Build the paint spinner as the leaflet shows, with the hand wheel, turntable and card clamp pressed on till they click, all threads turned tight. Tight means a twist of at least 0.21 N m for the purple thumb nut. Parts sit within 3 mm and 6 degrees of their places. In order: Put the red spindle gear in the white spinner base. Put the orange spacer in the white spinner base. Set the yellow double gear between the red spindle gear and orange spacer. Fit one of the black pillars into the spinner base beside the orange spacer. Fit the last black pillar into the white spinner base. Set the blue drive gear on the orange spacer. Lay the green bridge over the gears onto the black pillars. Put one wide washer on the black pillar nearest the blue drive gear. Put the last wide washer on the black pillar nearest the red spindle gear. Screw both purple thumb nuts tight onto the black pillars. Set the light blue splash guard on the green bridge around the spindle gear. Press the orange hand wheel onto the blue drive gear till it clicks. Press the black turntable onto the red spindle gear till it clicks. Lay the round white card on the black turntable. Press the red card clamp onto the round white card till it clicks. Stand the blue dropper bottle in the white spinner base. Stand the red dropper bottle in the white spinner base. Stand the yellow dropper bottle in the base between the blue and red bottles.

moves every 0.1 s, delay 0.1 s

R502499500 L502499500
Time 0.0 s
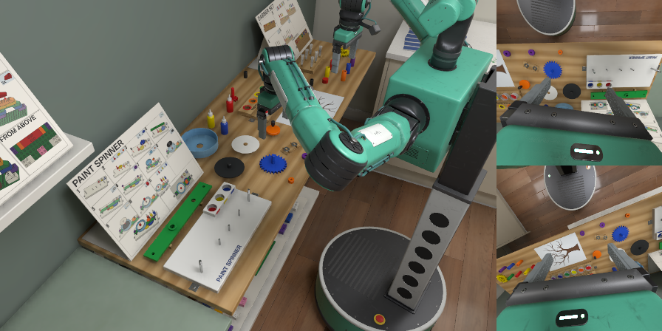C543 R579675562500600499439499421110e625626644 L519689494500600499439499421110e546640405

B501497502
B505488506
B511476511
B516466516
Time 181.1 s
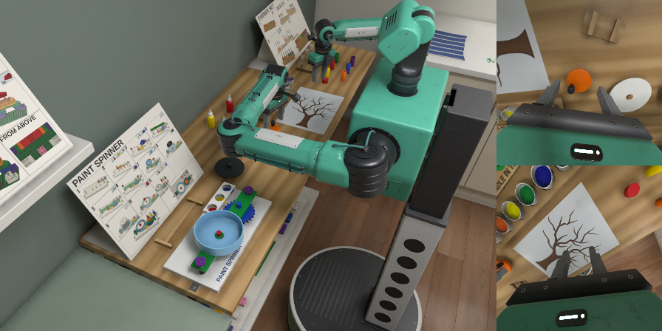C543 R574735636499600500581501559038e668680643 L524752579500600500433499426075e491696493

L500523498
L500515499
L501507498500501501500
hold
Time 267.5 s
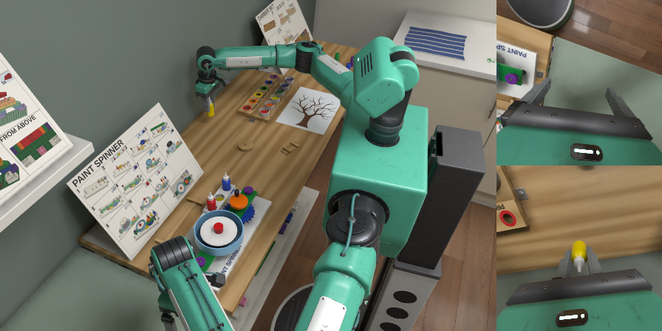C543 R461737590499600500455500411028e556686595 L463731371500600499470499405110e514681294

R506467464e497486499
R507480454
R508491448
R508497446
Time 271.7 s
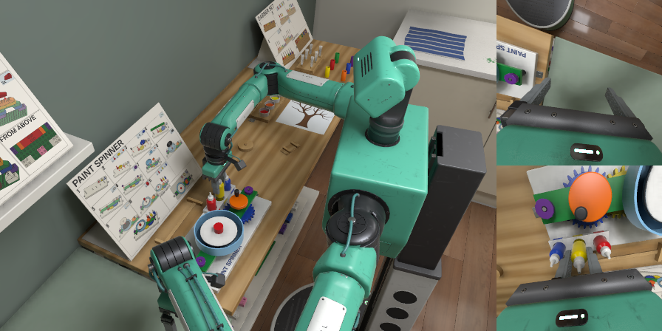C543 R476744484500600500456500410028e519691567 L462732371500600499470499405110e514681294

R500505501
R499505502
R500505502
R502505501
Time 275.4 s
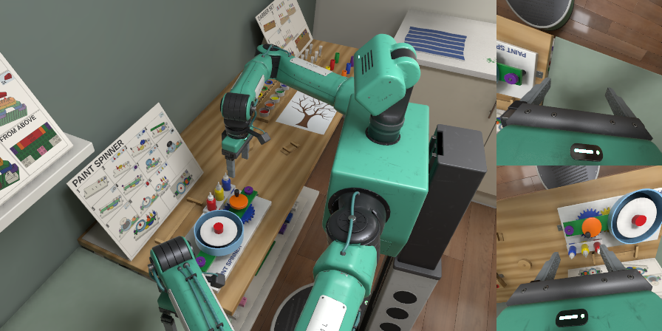C543 R492714479499600500456499410079e518675568 L462732371500600499470499405110e514680294

hold
hold
hold
hold
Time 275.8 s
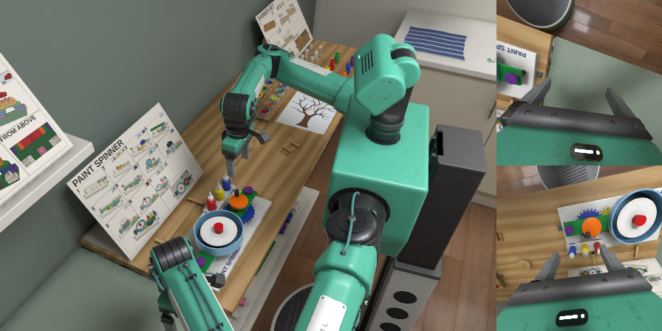C543 R492714479499600500456499410079e518675568 L462732371500600499470499405110e514680294

done
